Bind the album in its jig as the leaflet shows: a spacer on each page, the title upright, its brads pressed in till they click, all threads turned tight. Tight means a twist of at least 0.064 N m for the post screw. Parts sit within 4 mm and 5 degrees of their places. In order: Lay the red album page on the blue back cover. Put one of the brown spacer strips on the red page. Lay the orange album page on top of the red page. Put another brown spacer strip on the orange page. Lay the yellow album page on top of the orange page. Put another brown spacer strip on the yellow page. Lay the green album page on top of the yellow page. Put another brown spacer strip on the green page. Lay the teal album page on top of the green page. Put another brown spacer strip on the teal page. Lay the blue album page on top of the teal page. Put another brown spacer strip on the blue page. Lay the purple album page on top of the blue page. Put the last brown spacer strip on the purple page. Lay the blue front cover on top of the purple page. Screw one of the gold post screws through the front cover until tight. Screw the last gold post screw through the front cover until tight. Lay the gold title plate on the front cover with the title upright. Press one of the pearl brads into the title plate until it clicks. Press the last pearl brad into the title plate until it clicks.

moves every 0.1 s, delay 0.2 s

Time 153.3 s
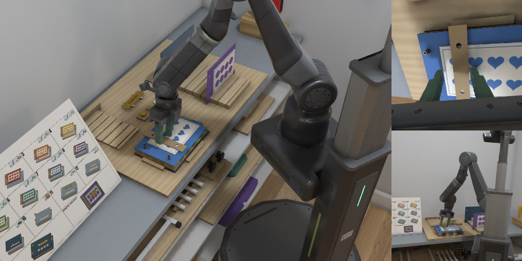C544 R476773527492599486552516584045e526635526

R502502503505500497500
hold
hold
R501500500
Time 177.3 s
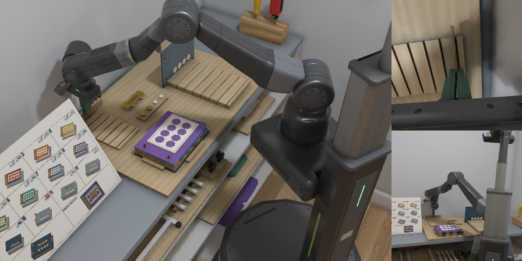C544 R412771560496600501421496561002e495667539

R544494477493527498500
R546497476493527498500
R546498475493527498500
R546498474493527498500
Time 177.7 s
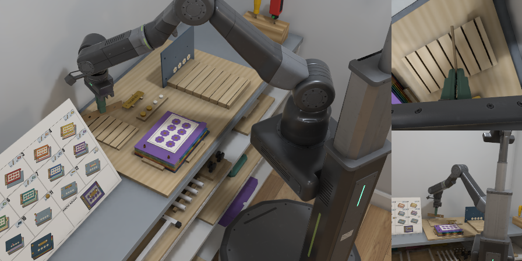C544 R427767553497600494445503583002e503656537

R546498475493527498500
R546498475493527498500
R545498475493527498500
R544498476493527498500
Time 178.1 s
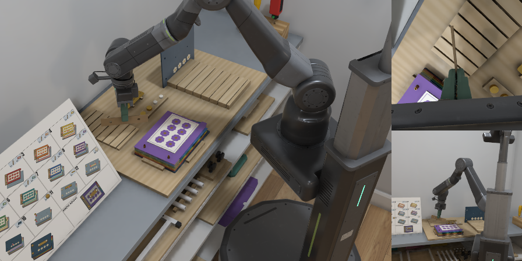C544 R449766541494599484488515598002e517641533

R542499478493527498500
R538500480493527498500
R530504484494523499500
R521507489496518499500
